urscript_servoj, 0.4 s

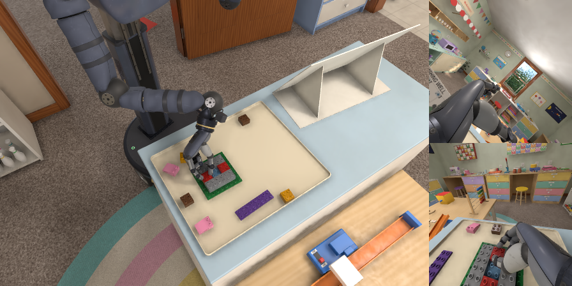R joints 24 8 -41 78 -30 -102 152, 571 -217 842, 62 -19 -76, -30 -96 0, 9, tips 16 29 124, 16 62 125, 7 44 65, -10 41 60, -21 40 54. L joints 9 25 16 141 49 -54 79, 487 211 1283, 52 -86 -1, -84 -51 -18, 96, tips 15 12 123, 21 -106 124, 4 -106 125, -13 -107 122, -28 -104 102. Torso joints 781. Camera 906 -481 1662, -40 38 -84, 72 70 -3
servoj([0.4240, 0.1430, -0.7176, 1.3666, -0.5321, -1.7878, 2.6470]) # right
rq_move(231) # right
set_thumb([0.016, 0.029, 0.124]) # right
set_index([0.016, 0.062, 0.125]) # right
set_middle([0.007, 0.044, 0.065]) # right
set_ring([-0.010, 0.041, 0.060]) # right
set_little([-0.021, 0.040, 0.054]) # right
servoj([0.1558, 0.4416, 0.2858, 2.4610, 0.8508, -0.9417, 1.3874]) # left
rq_move(0) # left
set_thumb([0.015, 0.012, 0.123]) # left
set_index([0.021, -0.106, 0.124]) # left
set_middle([0.004, -0.106, 0.125]) # left
set_ring([-0.013, -0.107, 0.122]) # left
set_little([-0.028, -0.104, 0.102]) # left
set_torso([0.781])

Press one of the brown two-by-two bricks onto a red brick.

servoj([0.4005, 0.2115, -0.6840, 1.4973, -0.5030, -1.8159, 2.5668]) # right
rq_move(177) # right
set_thumb([0.015, 0.016, 0.124]) # right
set_index([0.015, 0.078, 0.125]) # right
set_middle([0.007, 0.044, 0.074]) # right
set_ring([-0.010, 0.040, 0.066]) # right
set_little([-0.021, 0.039, 0.059]) # right
servoj([0.1547, 0.4404, 0.2844, 2.4634, 0.8480, -0.9422, 1.3879]) # left
